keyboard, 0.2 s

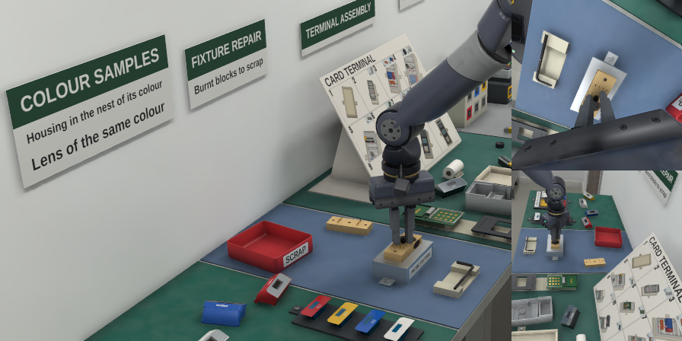R 223 727 1431, 1 100 0, -99 1 -14, 14. Base. Camera 792, -3 37 93, 100 7 0

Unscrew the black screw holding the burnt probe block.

> e22 z10
